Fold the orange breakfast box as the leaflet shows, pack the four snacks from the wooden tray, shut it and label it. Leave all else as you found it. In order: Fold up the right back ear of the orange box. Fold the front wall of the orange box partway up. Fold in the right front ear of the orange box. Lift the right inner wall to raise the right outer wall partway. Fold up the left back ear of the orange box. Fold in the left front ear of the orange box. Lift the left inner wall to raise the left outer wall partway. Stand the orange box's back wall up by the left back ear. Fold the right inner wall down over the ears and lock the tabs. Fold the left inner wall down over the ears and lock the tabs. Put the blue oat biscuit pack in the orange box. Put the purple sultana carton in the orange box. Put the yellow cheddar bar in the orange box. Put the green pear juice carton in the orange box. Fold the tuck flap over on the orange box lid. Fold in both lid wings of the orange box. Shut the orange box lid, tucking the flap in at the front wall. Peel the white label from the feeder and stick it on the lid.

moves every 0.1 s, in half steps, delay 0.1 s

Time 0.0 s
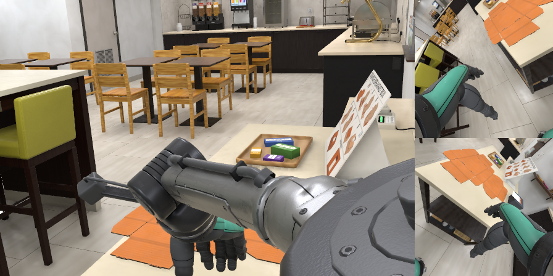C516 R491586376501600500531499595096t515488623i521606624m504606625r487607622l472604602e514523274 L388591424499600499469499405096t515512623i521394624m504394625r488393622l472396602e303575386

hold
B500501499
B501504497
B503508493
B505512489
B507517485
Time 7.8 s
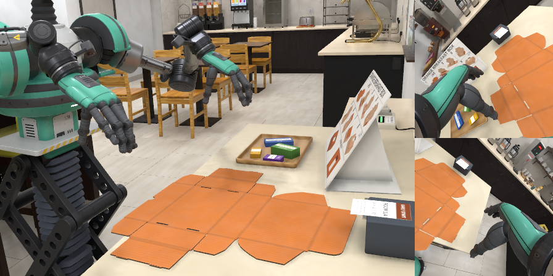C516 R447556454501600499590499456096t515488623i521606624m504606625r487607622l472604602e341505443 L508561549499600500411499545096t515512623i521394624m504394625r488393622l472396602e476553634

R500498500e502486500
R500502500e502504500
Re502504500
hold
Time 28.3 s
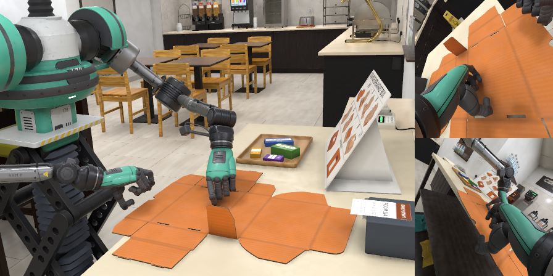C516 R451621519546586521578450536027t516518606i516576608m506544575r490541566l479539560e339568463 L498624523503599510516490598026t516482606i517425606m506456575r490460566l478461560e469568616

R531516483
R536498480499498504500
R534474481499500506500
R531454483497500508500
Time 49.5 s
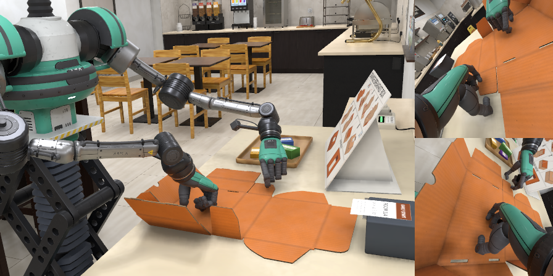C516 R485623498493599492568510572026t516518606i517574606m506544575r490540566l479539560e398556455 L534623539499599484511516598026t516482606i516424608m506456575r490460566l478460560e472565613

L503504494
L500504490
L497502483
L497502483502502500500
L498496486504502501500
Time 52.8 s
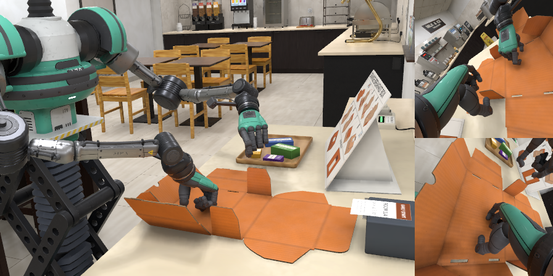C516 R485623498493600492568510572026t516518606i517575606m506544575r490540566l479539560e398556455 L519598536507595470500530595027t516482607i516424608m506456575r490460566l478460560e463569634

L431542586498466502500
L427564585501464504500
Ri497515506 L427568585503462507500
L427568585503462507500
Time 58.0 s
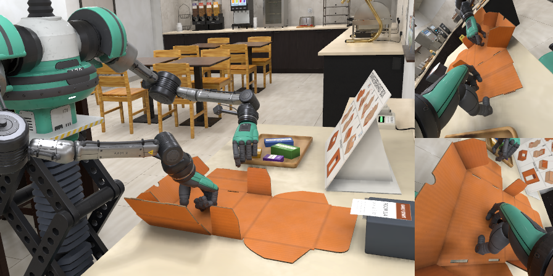C516 R485623498493600492568510572026t516518606i517574606m506544575r490540566l479539560e398556455 L518621568496599484525516596026t516482606i516424608m506456575r490460566l478460560e461567640

L504516499
L502508498
Lt500501501
hold
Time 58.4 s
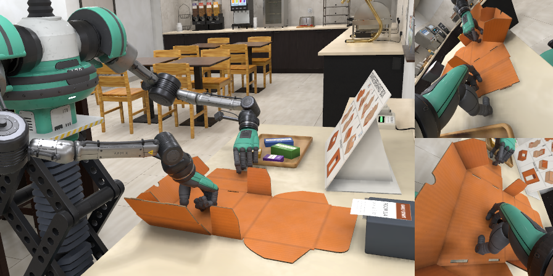C516 R485623498494600492568510572026t516518606i517574606m506544575r490540566l479539560e398556455 L519623569496599485525515596026t516482606i516424608m506456575r490460566l478460560e461568640

hold
L503502492
Ri497516506 L500502486500502500500
L497502479
L497500481
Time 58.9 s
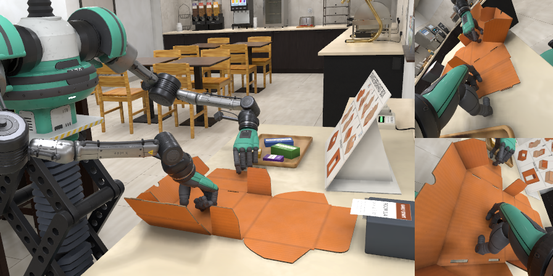C516 R485623498493599492568510572026t516518606i517574606m506544575r490540566l479539560e398556455 L518623567496599485526515595027t516482607i516424608m506456575r490460566l478460560e461568639

L498494486504500501500
L498484488506500499500t500499499
L495468481511500498500
L492456474511500498500t501497498
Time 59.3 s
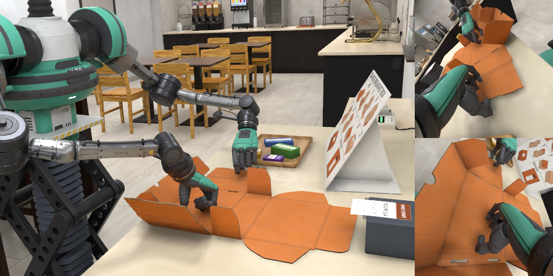C516 R485623498493599492568510572026t516518606i517574606m506544575r490540566l479539560e398556455 L517621565497599488526512596029t515485608i516424608m506456575r490460566l478460560e461567640

L488450465t501496498
L486454461500500502500
L489468470495500503500t501494497
L496482485495500503500
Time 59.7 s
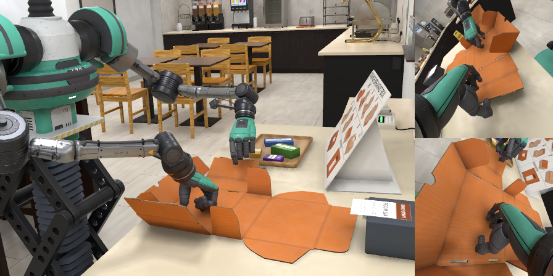C516 R485623498493599492568510572026t516518606i517574606m506544575r490540566l479539560e398556455 L515611561499600492526508596028t516484607i516424608m506456575r490460566l478460560e463565640

L510502512493500503500t501496498
L522516536493500503500
L527538547489500504500t500502501
L522556538487500504500t499503502
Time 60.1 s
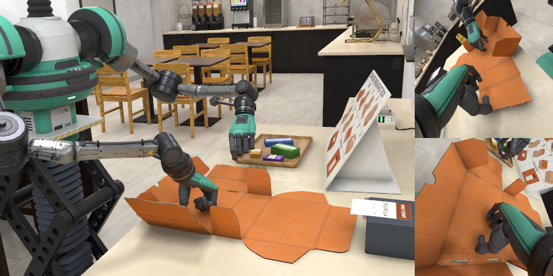C516 R485623498494600493568510572027t516518606i517575606m506544575r490540566l479539560e398556455 L517611564497599488527513596023t517479605i516424608m506456575r490460566l478460560e462565641

L515562521489500504500
L506554503491500503500
L498532486
L492514474496500501500
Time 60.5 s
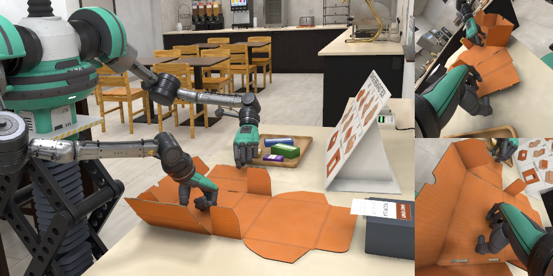C516 R485623498493599492568510572027t516518606i517575606m506544575r490540566l479539560e398556455 L518622567495598480526521594026t516482607i516424608m506456575r490460566l478460560e460569639

L487490469495500503500
Ri497515506 L481472468491500503500
L481448470491500503500
L480434472493500503500
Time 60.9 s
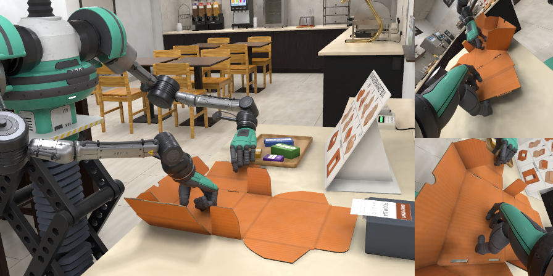C516 R485623498493599492568510572027t516518606i517575606m506544575r490540566l479539560e398556455 L514618561494597476526525593026t516482607i516424608m506456575r490460566l478460560e459569640

L482426464
L481428456t501500499
L481434446
L476442439
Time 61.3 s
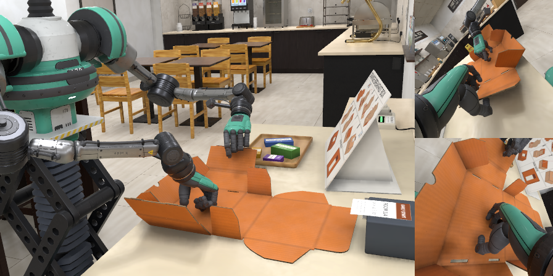C516 R485623498493599492568510572027t516518606i517575606m506544575r490540566l479539560e398556455 L510604554493596474526527593027t516482607i516424608m506456575r490460566l478460560e460568640

L473452433
L472462428
L468474424
L467486421
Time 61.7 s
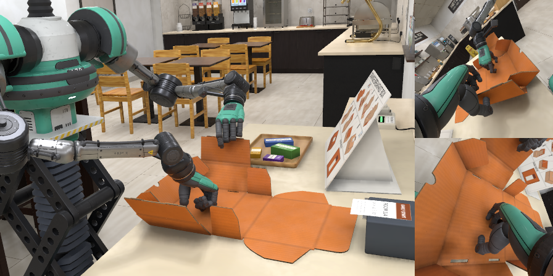C516 R485623498493599492568510572027t516518606i517575606m506544575r490540566l479539560e398556455 L504594541493596474526527593027t516483606i516424608m506456575r490460566l478460560e463568634

L468498424
L476504437498498502500
L496502477
Ri497515506 L517498521498496500500
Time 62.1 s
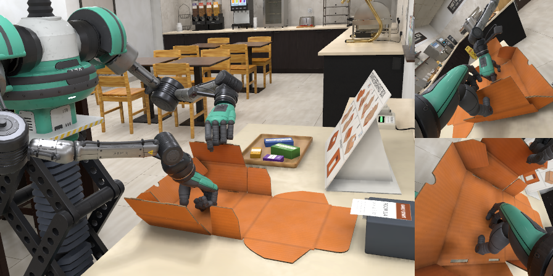C516 R485623498493600492568510572027t516518606i517575606m506544575r490540566l479539560e398556455 L497593527493596474525527593027t516482606i516424608m506456575r490460566l478460560e464571628

L534488563500494500500
R496530499 L539478584502492500500
L536466587504492501500
L528462576506494499500
